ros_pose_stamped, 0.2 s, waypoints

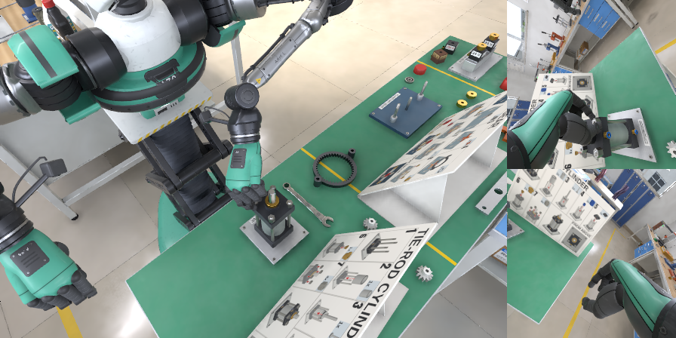R 418 -365 213, -2 0 -100, 100 9 -2, 11, tips 15 28 124, 15 65 126, 7 44 74, -10 40 66, -21 39 60. L 462 -24 152, 34 17 -92, -44 90 0, 0, tips 22 -38 123, 16 -61 125, 7 -45 62, -10 -42 56, -22 -42 51. Base. Camera 756 -223 733, -50 34 -80, 65 76 -8
right_pose: {position: {x: 0.4184, y: -0.3654, z: 0.2132}, orientation: {x: -0.676, y: -0.737, z: 0.006, w: 0.007}}
right_gripper: {position: 0.0110}
right_thumb: {thumb_x: 0.0150, thumb_y: 0.0283, thumb_z: 0.1242}
right_index: {index_x: 0.0151, index_y: 0.0651, index_z: 0.1256}
right_middle: {middle_x: 0.0065, middle_y: 0.0436, middle_z: 0.0738}
right_ring: {ring_x: -0.0095, ring_y: 0.0402, ring_z: 0.0659}
right_little: {little_x: -0.0211, little_y: 0.0388, little_z: 0.0595}
left_pose: {position: {x: 0.4625, y: -0.0235, z: 0.1517}, orientation: {x: -0.221, y: 0.956, z: 0.045, w: 0.189}}
left_gripper: {position: 0.0003}
left_thumb: {thumb_x: 0.0224, thumb_y: -0.0377, thumb_z: 0.1233}
left_index: {index_x: 0.0156, index_y: -0.0615, index_z: 0.1252}
left_middle: {middle_x: 0.0066, middle_y: -0.0446, middle_z: 0.0624}
left_ring: {ring_x: -0.0099, ring_y: -0.0424, ring_z: 0.0557}
left_little: {little_x: -0.0218, little_y: -0.0419, little_z: 0.0507}
base: {forward: 0.0000, left: 0.0000, turn_left: 0.000}

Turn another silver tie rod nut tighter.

right_pose: {position: {x: 0.4184, y: -0.3658, z: 0.2131}, orientation: {x: -0.676, y: -0.737, z: 0.006, w: 0.007}}
right_gripper: {position: 0.0109}
right_thumb: {thumb_x: 0.0152, thumb_y: 0.0283, thumb_z: 0.1242}
right_index: {index_x: 0.0150, index_y: 0.0648, index_z: 0.1256}
right_middle: {middle_x: 0.0064, middle_y: 0.0430, middle_z: 0.0735}
right_ring: {ring_x: -0.0096, ring_y: 0.0402, ring_z: 0.0659}
right_little: {little_x: -0.0209, little_y: 0.0387, little_z: 0.0595}
left_pose: {position: {x: 0.4622, y: -0.0253, z: 0.1528}, orientation: {x: -0.219, y: 0.956, z: 0.044, w: 0.189}}
left_gripper: {position: 0.0007}
left_thumb: {thumb_x: 0.0224, thumb_y: -0.0377, thumb_z: 0.1223}
left_index: {index_x: 0.0156, index_y: -0.0639, index_z: 0.1251}
left_middle: {middle_x: 0.0065, middle_y: -0.0442, middle_z: 0.0631}
left_ring: {ring_x: -0.0104, ring_y: -0.0428, ring_z: 0.0556}
left_little: {little_x: -0.0211, little_y: -0.0411, little_z: 0.0514}
base: {forward: -0.0001, left: 0.0000, turn_left: 0.000}
